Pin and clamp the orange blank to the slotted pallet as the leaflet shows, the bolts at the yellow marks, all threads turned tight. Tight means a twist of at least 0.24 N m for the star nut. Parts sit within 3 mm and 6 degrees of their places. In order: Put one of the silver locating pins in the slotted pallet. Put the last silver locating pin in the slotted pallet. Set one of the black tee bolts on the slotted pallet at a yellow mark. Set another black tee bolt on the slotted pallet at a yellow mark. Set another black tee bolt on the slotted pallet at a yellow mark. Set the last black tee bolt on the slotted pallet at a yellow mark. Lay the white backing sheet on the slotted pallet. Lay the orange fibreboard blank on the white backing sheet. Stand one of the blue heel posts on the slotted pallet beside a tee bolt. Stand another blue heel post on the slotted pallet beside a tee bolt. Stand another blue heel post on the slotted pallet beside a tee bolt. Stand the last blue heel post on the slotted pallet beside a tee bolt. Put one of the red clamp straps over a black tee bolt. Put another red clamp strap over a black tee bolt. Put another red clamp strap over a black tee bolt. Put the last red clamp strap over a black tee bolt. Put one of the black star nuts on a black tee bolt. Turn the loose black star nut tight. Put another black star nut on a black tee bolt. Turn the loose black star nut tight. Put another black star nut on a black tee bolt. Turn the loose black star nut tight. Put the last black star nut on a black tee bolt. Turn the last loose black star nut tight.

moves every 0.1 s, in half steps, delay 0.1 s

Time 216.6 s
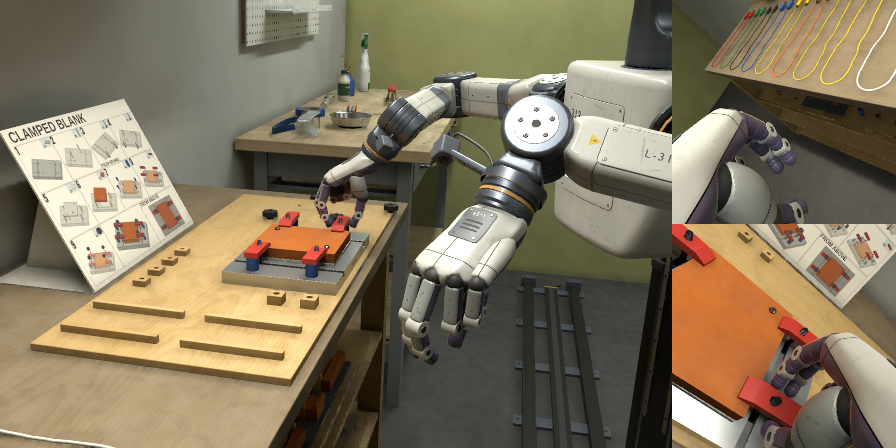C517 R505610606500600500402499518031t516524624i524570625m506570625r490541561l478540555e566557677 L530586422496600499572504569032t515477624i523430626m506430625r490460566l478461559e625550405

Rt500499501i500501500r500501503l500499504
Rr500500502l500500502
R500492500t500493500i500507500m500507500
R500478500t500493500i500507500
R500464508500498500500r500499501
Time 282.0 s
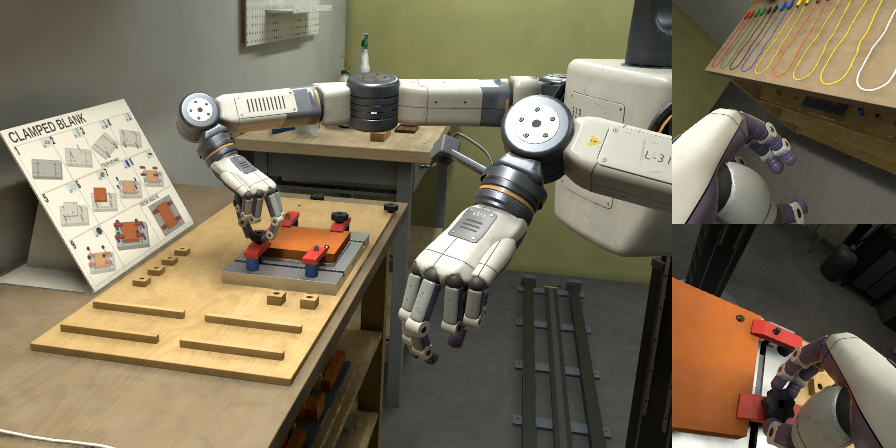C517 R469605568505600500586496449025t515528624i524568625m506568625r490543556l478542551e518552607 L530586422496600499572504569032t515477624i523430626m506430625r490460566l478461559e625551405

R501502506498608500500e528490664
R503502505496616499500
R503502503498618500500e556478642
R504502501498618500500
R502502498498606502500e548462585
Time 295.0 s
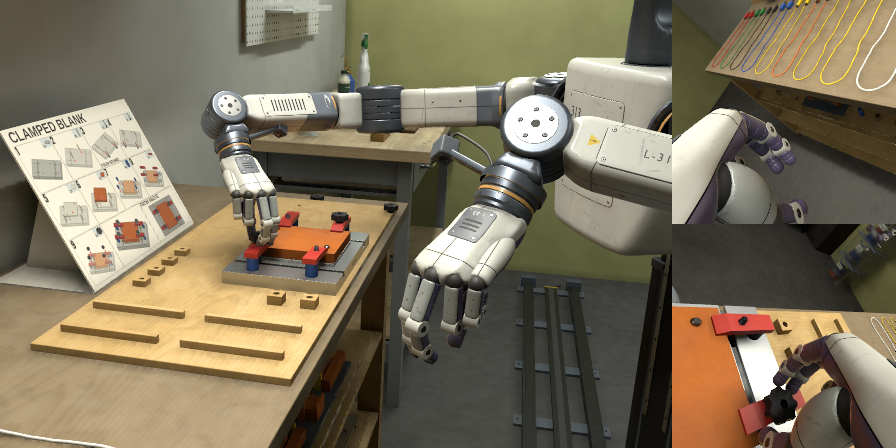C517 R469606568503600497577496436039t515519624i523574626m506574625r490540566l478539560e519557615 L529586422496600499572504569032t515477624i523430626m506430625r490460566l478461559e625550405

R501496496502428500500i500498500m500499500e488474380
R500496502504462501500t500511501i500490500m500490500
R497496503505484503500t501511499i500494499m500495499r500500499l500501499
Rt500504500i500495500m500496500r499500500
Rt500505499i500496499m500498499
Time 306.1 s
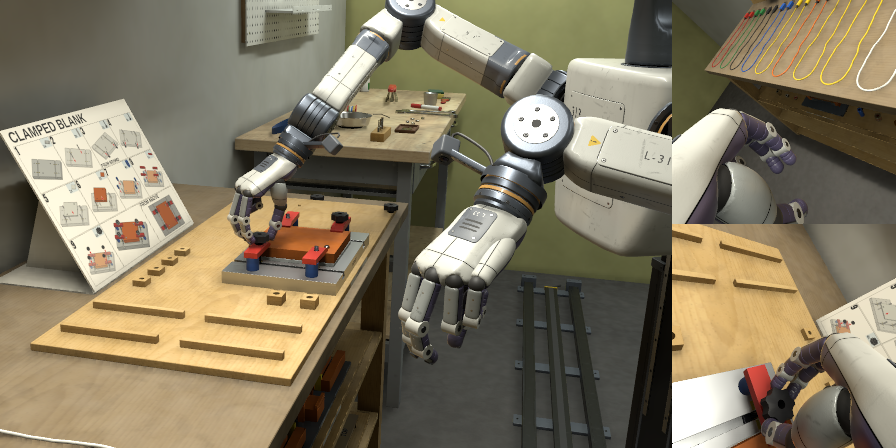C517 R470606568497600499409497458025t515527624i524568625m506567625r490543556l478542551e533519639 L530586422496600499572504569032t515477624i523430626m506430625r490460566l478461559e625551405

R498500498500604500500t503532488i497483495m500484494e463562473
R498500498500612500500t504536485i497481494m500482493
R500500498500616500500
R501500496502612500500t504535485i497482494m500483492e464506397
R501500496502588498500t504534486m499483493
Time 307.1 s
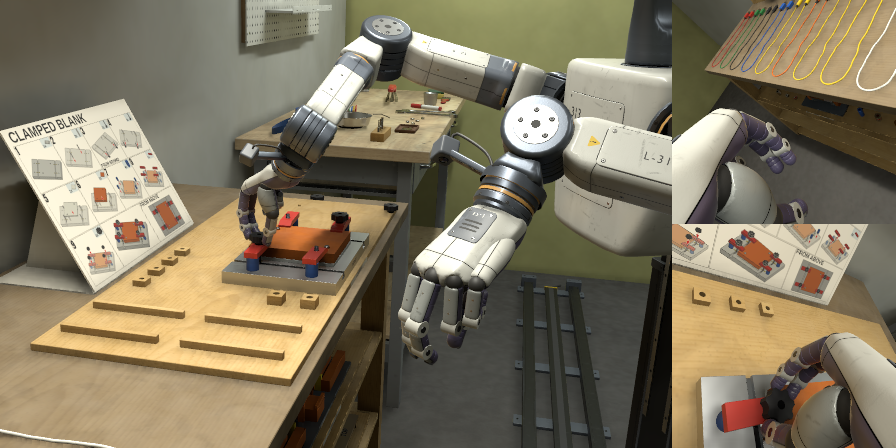C517 R470606567498600503434497575028t515525625i524569626m506568626r490543556l478542551e522529617 L530586422496600499572504569032t515477624i523430626m506430625r490460566l478461559e625551405

Rt500493500i500507500m500507500r500499502l501498502
Rt500494500i500505500m500505500r500498506l500498505
R500500500t500497500i500501500m500502500r500498504l500499504
R500500500500494500500r500497504l500499503
R500500500500458500500t500501500r500498504l500500502e511488533
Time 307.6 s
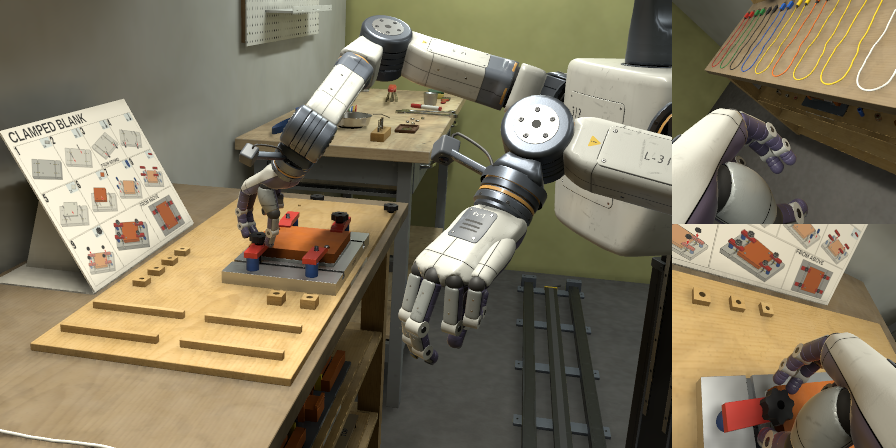C517 R470606567498600503433497575041t515519624i524575625m506574625r490541560l478540555e522529617 L530586422496600499572504569032t515477624i523430626m506430625r490460566l478461559e625551405

R500502502500414500500
R502500502500386500500l501500502e534492602
R503500505500380500500r500500502
R503500503498382500500r500501501l500500502e543508600
R502500502498390500500r500501501l500500502e540506579
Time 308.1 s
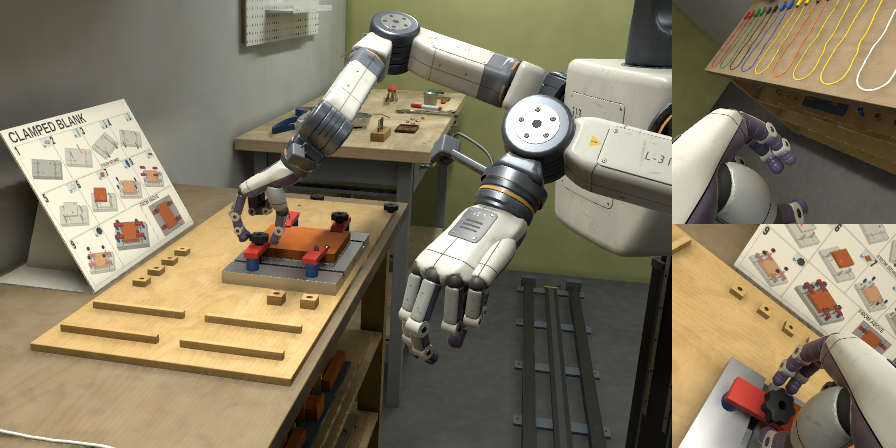C517 R470606568497600501400497504039t515519624i524574625m506574625r490539565l479539558e530528639 L530586422496600499572504569032t515477624i523430626m506430625r490460566l478461559e625551405

R500498502498402500500r500501501e531496552
R498498502498420502500
R498498500498434502500
R498498502498440502500e505534524
R496498501498440502500e502562527
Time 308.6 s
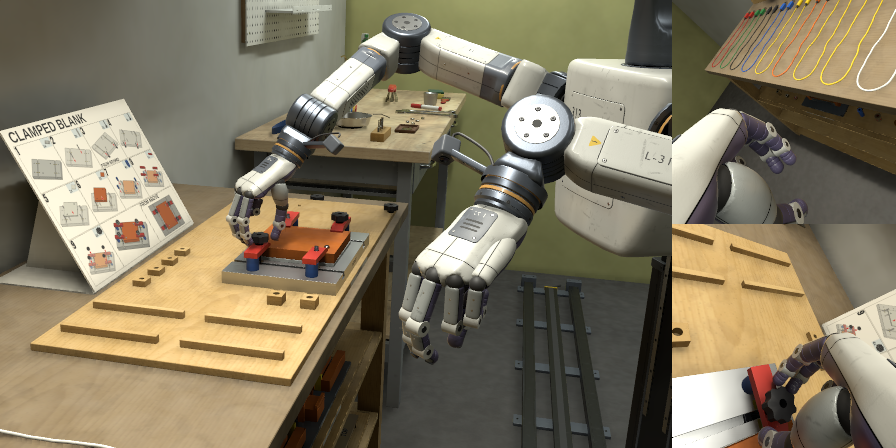C517 R470606567498600498427497432039t515519624i524574625m506574625r490540566l479539559e535530648 L530586422496600499572504569032t515477624i523430626m506430625r490460566l478461559e625551405

R498502502500436500500e497586522
R498502502500434500500
R498500502500432500500
R498500500500420500500
R500500500500408500500
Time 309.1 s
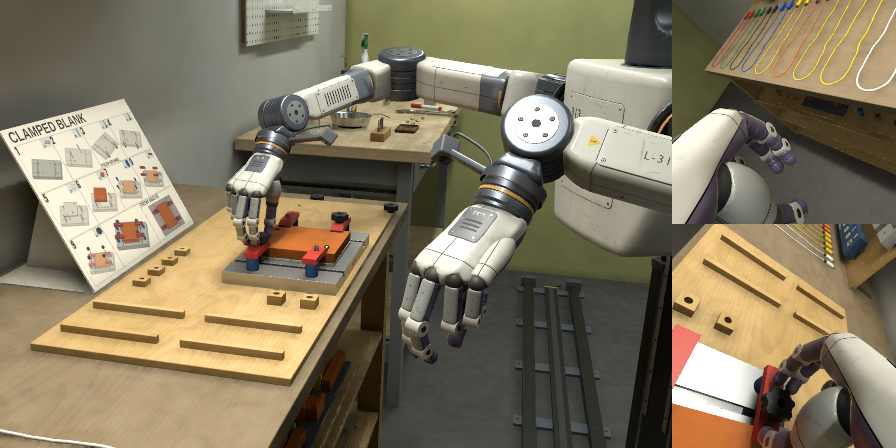C517 R469606568499600497478497403039t515519624i524574625m506574625r490540566l479539559e532547647 L530586422496600499572504569032t515477624i523430626m506430625r490460566l478461559e625551405

R498500500500396500500
R496500499500386500500e447520390
R497502497500378500500 Le502496498
R497500495500378500500
R501498496502396500500
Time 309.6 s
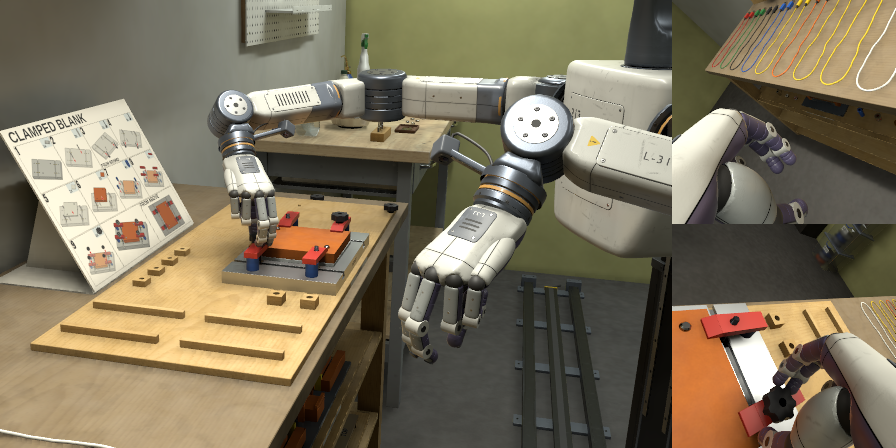C517 R469606568502600496561496421039t515519624i524574625m506574625r490540566l479539559e520552619 L529586422496600499572504569032t515477624i523430626m506430625r490460566l478461559e625551405

R502500498504428501500
R500500502504460501500t500511500i500489500m500489500
R498500502504484501500t500511498i499495499m500495498r500500499l500500499
Rt500504500i500496500m500496500r499500500l501500500
R500500500502498500500t500508498i499495498m500496498
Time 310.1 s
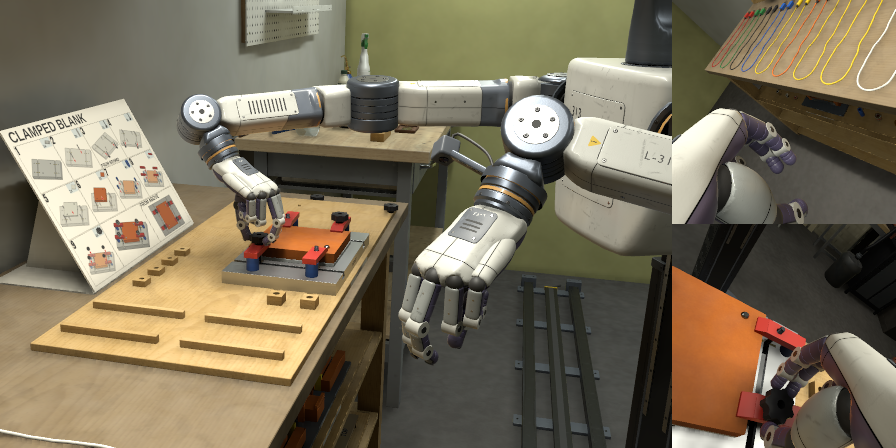C517 R469606568503600498589496455029t515525624i524569625m506569625r490540566l479539559e518553604 L530586422496600499572504569032t515477624i523430626m506430625r490460566l478461559e625551405

Rt502523493i498485496m500487496r500500498l500500498
Rt504538484i497479493m499480492r500500497l500500497
Rt505541481i497478493m499480491
Rr500500497l501501498
Rt504534486i498481494m500484493r500500497l501501498
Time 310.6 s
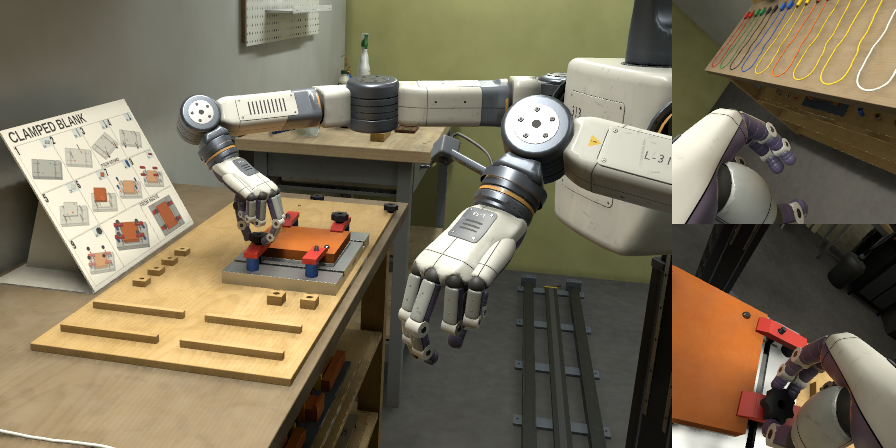C517 R469606568503600498590496456025t515527624i523567625m505566625r490540563l479539557e518553604 L530586422496600499572504569032t515477624i523430626m506430625r490460566l478461559e625551405

Rt503528490i498483495m501487495l501501498
Rt503527490i498484495r500500497l500500498
R500500500500508500500t503524492i498486496m500489496l500500498
R498500502500548500500t502523492r500501497l500500498
R499500504500592500500t502522493i499487496m499489496l500501498e518498637
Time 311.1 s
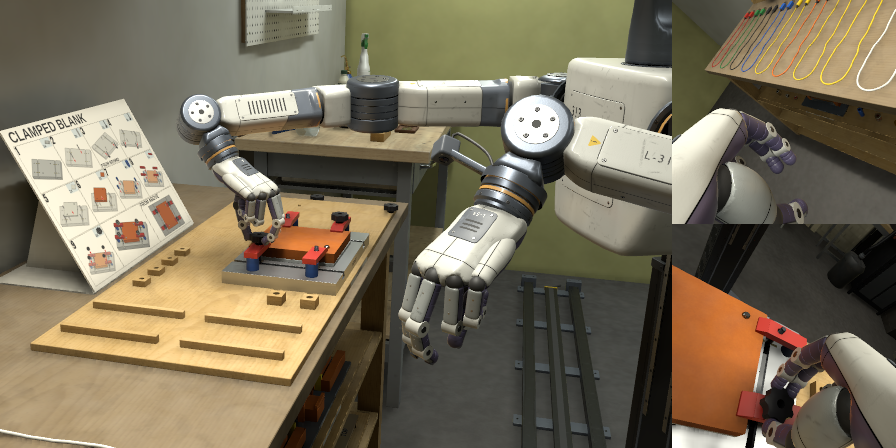C517 R469606567503600498588497452026t515527624i524568625m506567625r490540559l479540553e518553608 L530586422496600499572504569032t515477624i523430626m506430625r490460566l478461559e625551405

R501500506500616500500t502525492i498486496m500488496r500501498l500501498
R503500505498622500500t503530489i498483495m500486494r500501499e548488659
R502500500498620502500t505535486i497481494m500483493l500501499 Le500500498
R502500500498618502500r500501499
R502498500498602502500r499501499
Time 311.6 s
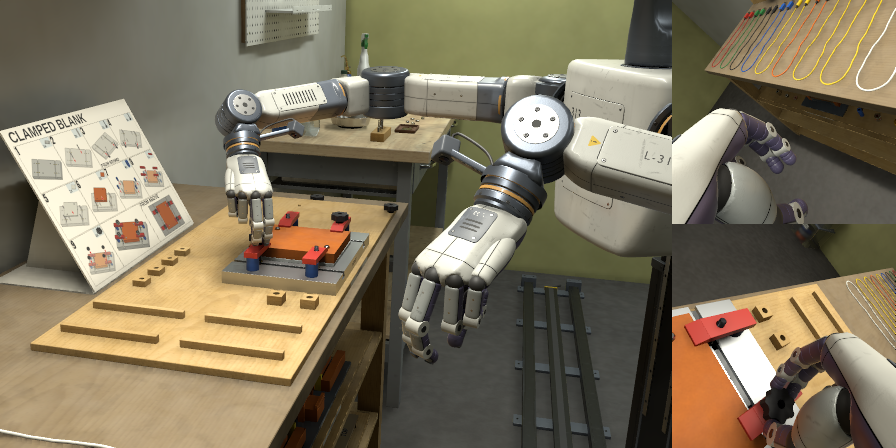C517 R469606568500600498508498400025t514527624i524567625m506567625r490541557l478542551e529549643 L530586422496600499572504569032t515477624i523430626m506430625r490460566l478461559e625550405

R504498501496586501500t505534486r499501499
R502498500498578502500e522450528
R502500500500572500500t505533487i497483494m499485494r500501500
R502500498500568500500
R502500498500566500500t505528490i498485495m500487495e504472499
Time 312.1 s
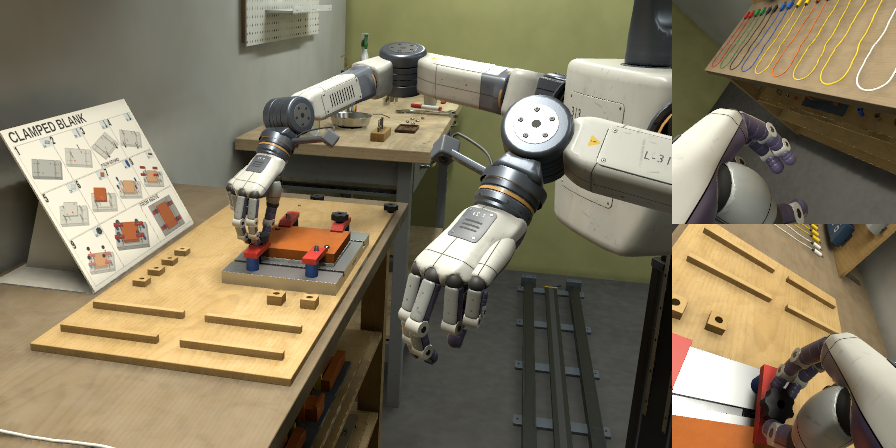C517 R469606568498600498436497424025t514527624i523567625m505567625r490543556l478542551e535538650 L530586422496600499572504569032t515477624i523430626m506430625r490460566l478461559e625551405

R502500498500564500500t504523492i499487496m501490496r500501499e498506500
R500500500500570500500t504526491i498485496m500488496
R500500500500582500500t504530489i498484495m499486495
R500500498500590500500t505532488i497483495m499485494
R501500496500602500500
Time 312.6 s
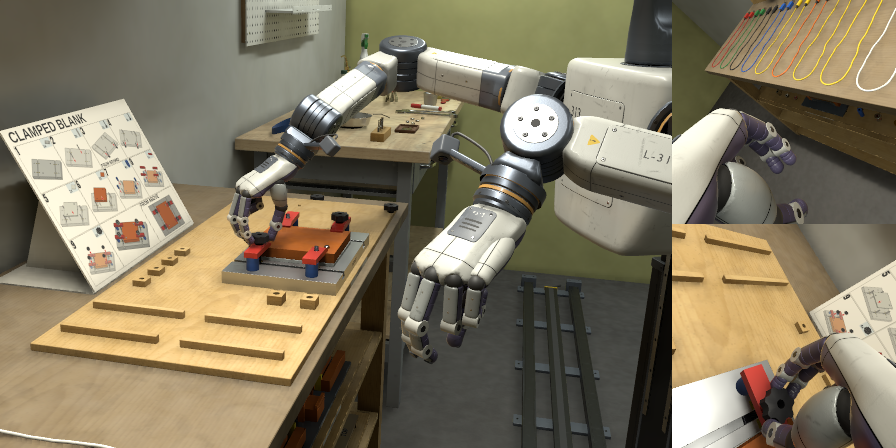C517 R470606568497600499404497471025t515527624i524567625m505567625r490543555l478542551e532538646 L530586422496600499572504569032t515477624i523430626m506430625r490460566l478461559e625551405

R500500498500614500500t505531488e456492414
R500500498502620500500
R500500498502616498500e457500390
R501500496502590498500
R500500498502558498500t503523492i498487496m500490496
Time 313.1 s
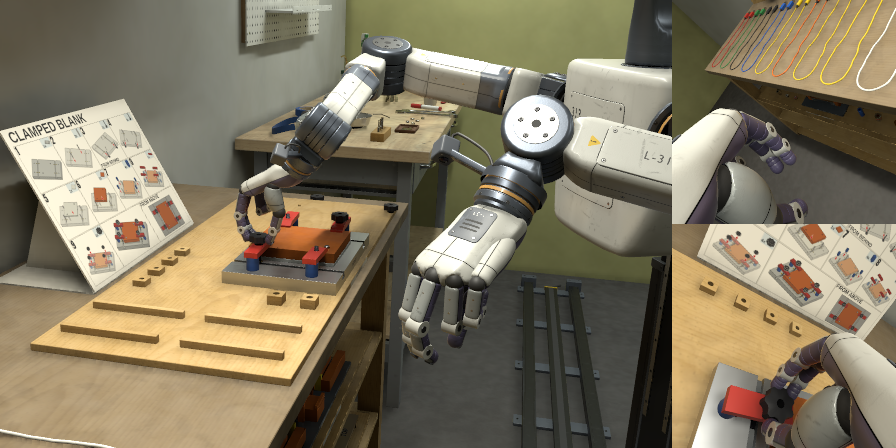C517 R470606567497600501421497561025t515527624i524568626m505566625r490543555l478542551e522538624 L530586422496600499572504569032t515477624i523430626m506430625r490460566l478461559e625551405

R502500500502528498500t501508498i499495499m500496499
Rt500499500i500501500m500501500
Rt500497500i500503500m500503500
Rt500496500i500505500m500505500
Rt500494500i500507500m500507500r500498504l500498503
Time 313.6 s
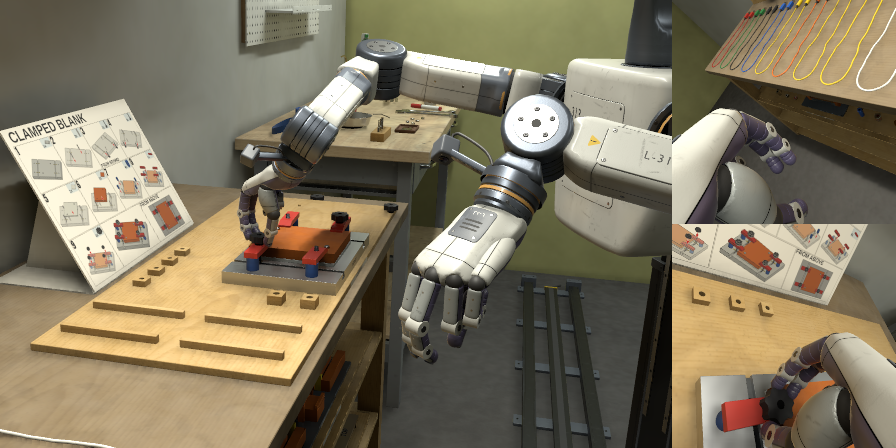C517 R470606567497600503433496575031t515524624i524570626m505569625r490543555l478542551e521539621 L530586422496600499572504569032t515477624i523430626m506430625r490460566l478461559e625551405

Rt500495500i500504500m501506500l500499503
Rt500498500i500501500m501502500r500498507l501498506
R500500500500494500500l501499503
R498500500500454500500r500500503l501498504
R498500502498408500500r500500502l501499503e528488584
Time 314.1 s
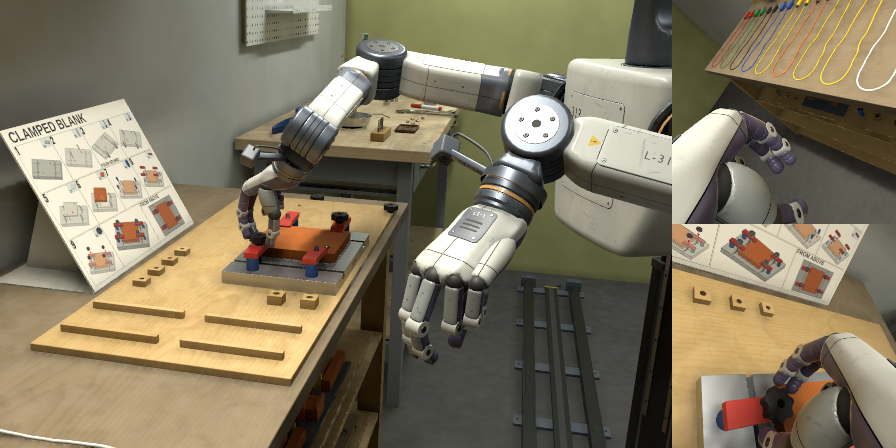C517 R470606567497600503425496567040t515519624i524574626m506574625r490541563l479539556e522539623 L529586422496600499572504569032t515477624i523430626m506430625r490460566l478461559e625551405

R501500504498382500500r500500502
R503500505500378500500r500500502e546498605
R503498503500386500500r500500502l500500501
R500498502500394500500e541496571
R500500502498406502500r500499501
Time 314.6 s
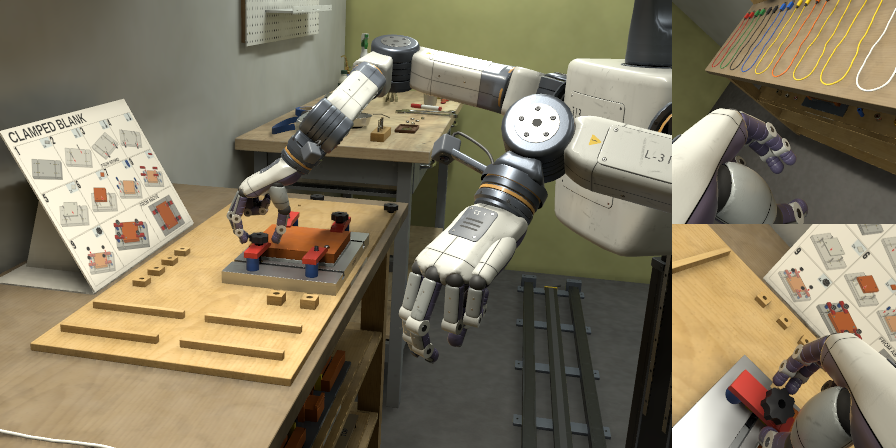C517 R470606567497600500401498483039t515519624i524574626m506574625r490541565l479539559e532538646 L530586422496600499572504569032t515477624i523430626m506430625r490460566l478461559e625551405

R498498502498418502500e523496534
R500500502498430500500
R497498503498434500500
R498500502498434502500
R496500501498432502500e495556503
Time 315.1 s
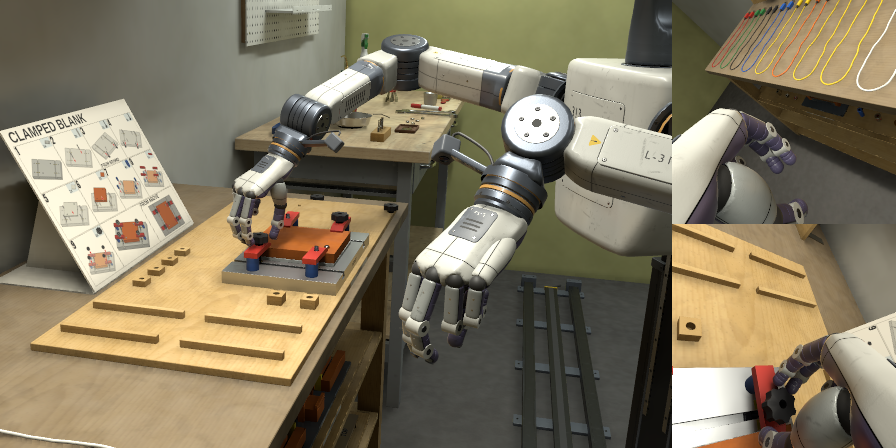C517 R470606568498600498433497425039t515519624i524574626m506574625r490540566l479539559e535540651 L530586422496600499572504569032t515477624i523430626m506430625r490460566l478461559e625551405

R498500502498432500500
R500502502500428500500
R498500500500414500500
R498500498500402500500e458530431
R497500497500392500500
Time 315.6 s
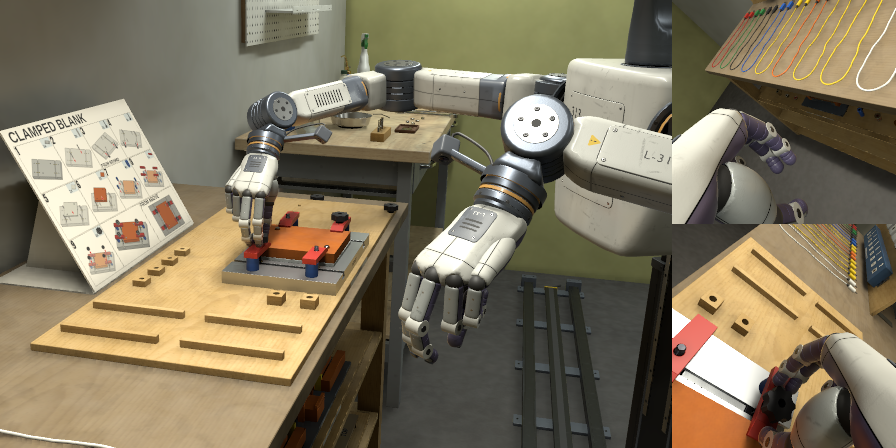C517 R469606568500600497494497400039t515519624i524574626m506574625r490540566l479539559e529552643 L530586422496600499572504569032t515477624i523430626m506430625r490460566l478461559e625551405

R497500497500382500500
R498502498502378500500e446506348
R498500498502378500500
R500498498502404500500
R500498498502436498500t500503500i500496500m500497500
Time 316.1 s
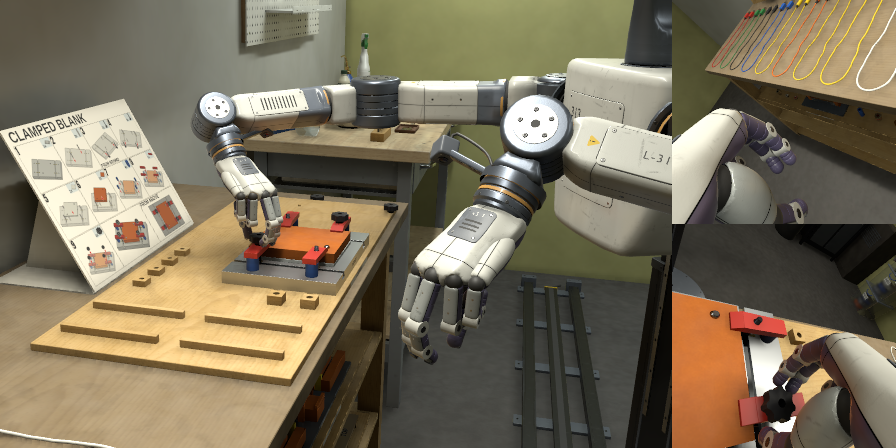C517 R469606568503600496581496442039t515519624i524574626m506574625r490540566l479539559e518554609 L529586422496600499572504569032t515477624i523430626m506430625r490460566l478461559e625551405

R500498502504468501500t500511500i500494500m500489500
Ri500494500m500490500
Rt500504500i500494500m500495500
Rt500504499i500497499m500497499
Rt502521494i499489497m499489496r500500498l500501498
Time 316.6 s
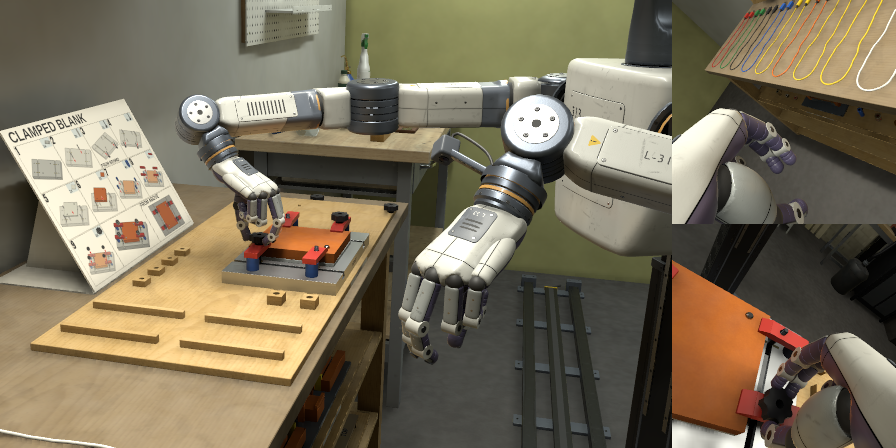C517 R469606568503600498591496459029t515524625i524568626m506567626r490540566l479539559e518554602 L530586422496600499572504569032t515477624i523430626m506430625r490460566l478461559e625551405

Rt504536486i498483494m499483492r500500497l501500497
Rt505541482i497480493m499480491
Rt504532488i497484495m500485494r500500497l501501497
Rt504529489i497485495m500487494r500500497l501500497
Rt504528489
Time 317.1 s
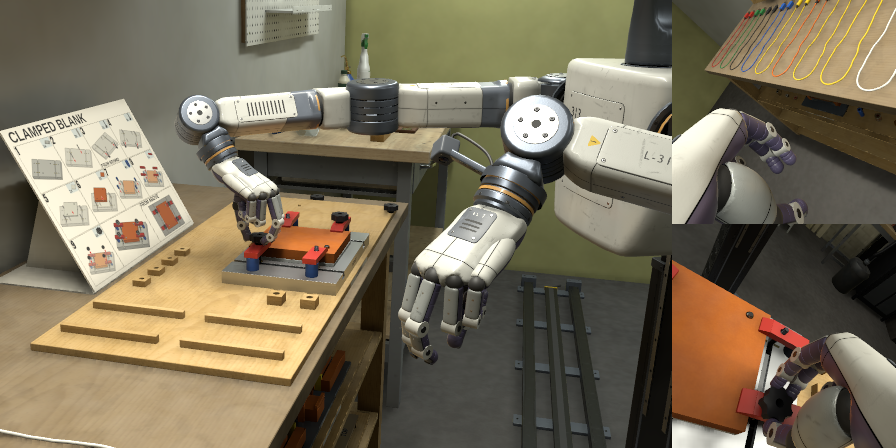C517 R469606568503600498591496459025t514527624i524568625m506566625r490540562l479539556e518554602 L530586422496600499572504569032t515477624i523430626m506430625r490460566l478461559e625551405

Rt504527491i498486496m500488495r500500497l500500498
Rt504526491l500500498
Rr500501497
Rt504525491l500501498
hold
R500500500500508500500
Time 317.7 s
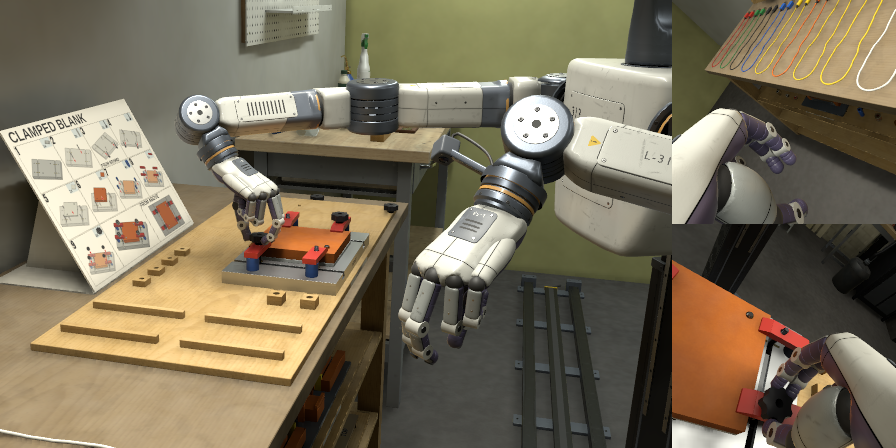C517 R469606568503600498591497459025t515527624i524568625m506566625r490541558l479540552e518554602 L530586422496600499572504569032t515477624i523430626m506430625r490460566l478461559e625551405

R500500500500546500500t504527491r499501499l500501499e504498573
R500502502500590500500t504529489i498485495m500487495
R499500506500618500500t504531488i498483495m499486494e532498667
R501500504498624500500r500502499l500501500
R502500502498624502500t504531488e554488643
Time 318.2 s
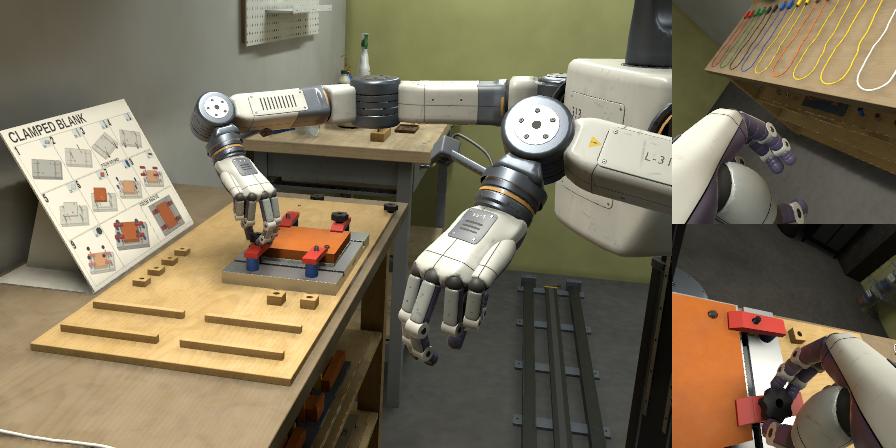C517 R469606568502600499551498414025t515527624i524568625m506566625r490542557l478541551e523553630 L530586422496600499572504569032t515477624i523430626m506430625r490460566l478461559e625551405

R502500500498620502500
R502500500498606502500
R502500500496588501500e535460555
R502500500498580502500
R502500500498574502500t505529489e520444521
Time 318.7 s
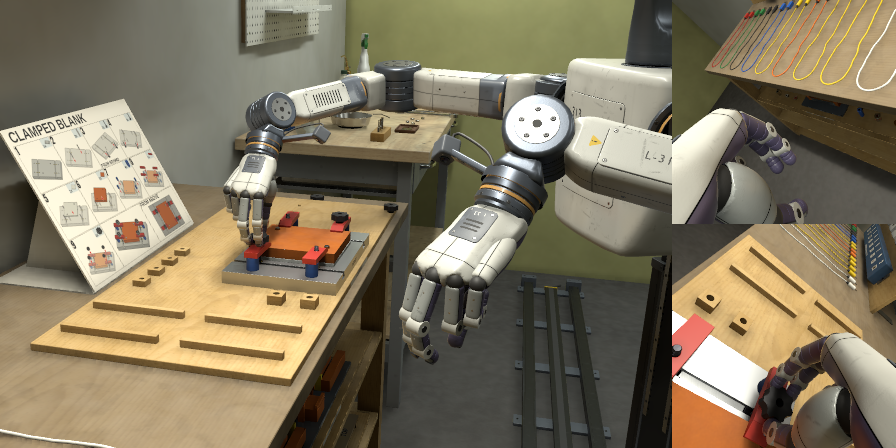C517 R469606568499600497463497407024t514527624i525568625m505565625r490543556l478542551e534545650 L530586422496600499572504569032t515477624i523430626m506430625r490460566l478461559e625551405

R502500500498570502500
R502500500500566500500e504468499
R502500498500568498500e497492495
R502500498500576498500m501487495
R502500498500582500500
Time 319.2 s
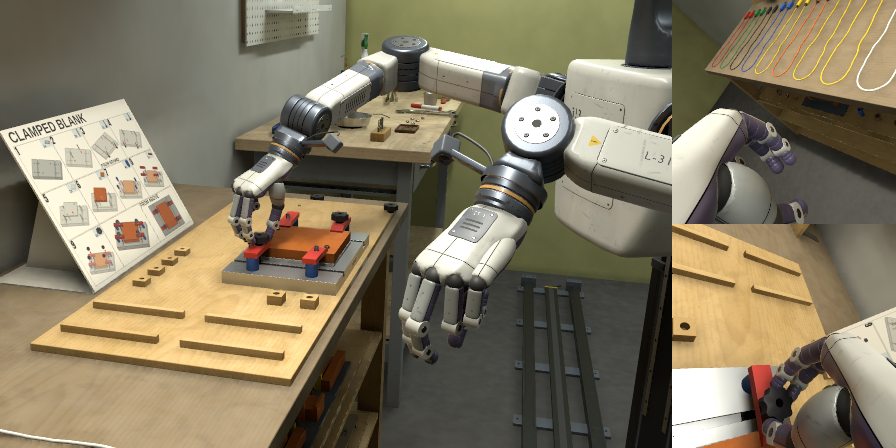C517 R469606568498600498416497445024t515527624i525568625m505565625r490543556l478542551e534539650 L529586422496600499572504569032t515477624i523430626m506430625r490460566l478461559e625551405

R502500498500588500500
R503500497500602500500e463492436
R501502496502614500500
R501500496502624498500t504528490i497484495m499487495e450494388
R501500496502618498500
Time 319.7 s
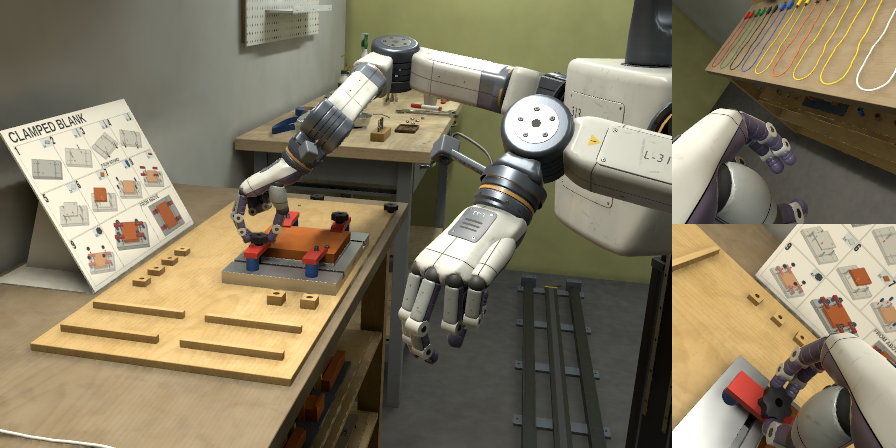C517 R470606568496600500404496528025t515527624i525568625m507566625r490543556l478542551e525538633 L530586422496600499572504569032t515477624i523430626m506430625r490460566l478461559e625551405

R501500496502588498500
R502500498502556498500t503520494i498489497m500491497
R502500498500528498500t502506499i499497499m500497499
Rt501499500i500501500m500501500
Rt500497500i500503500m500503500
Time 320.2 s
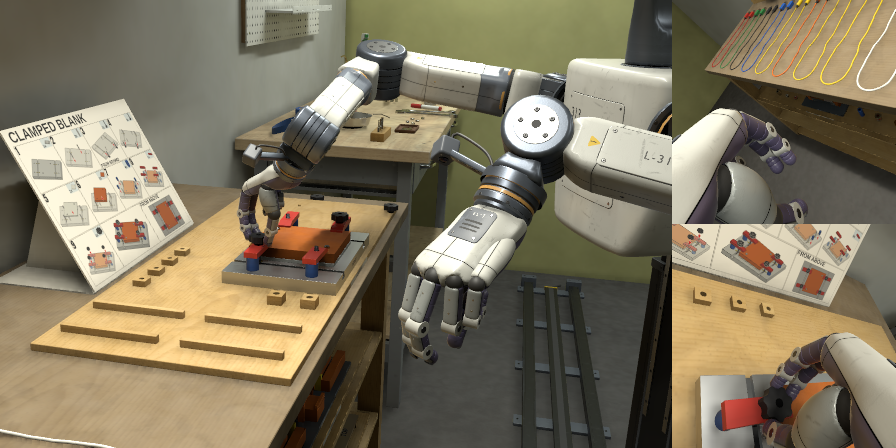C517 R470606568497600502434496575027t514526624i525569625m506567625r490543556l478542551e521539621 L529586422496600499572504569032t515477624i523430626m506430625r490460566l478461559e625551405

Rt500495500i500505500m500505500
Rt501493500i499507500m501507500r500500503l500500503
Rt501495500i499505500m501507499r500499504l501498505
Rt500498500i499501500m500503500r500496505l501497505
R500500502500488500500i500498500r500498506l501498505
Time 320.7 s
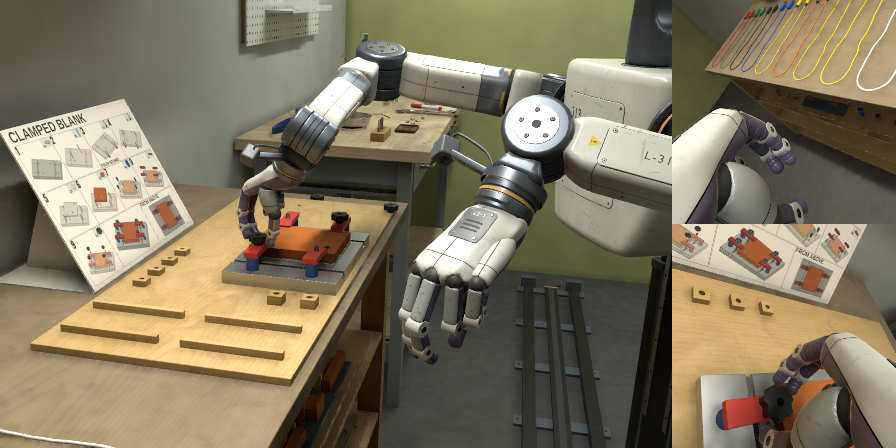C517 R470606567498600502434497575041t515519624i524576626m507575625r490542559l478541554e521539621 L530586422496600499572504569032t515477624i523430626m506430625r490460566l478461559e625551405

R498500500500446500500m500499500r500500504l500500503e515486544
R498500500500404500500m500499500r500501503l500500502
R500500502500380500500r500500502l500500502e540492603
R501500504500378500500
R502498502498386502500
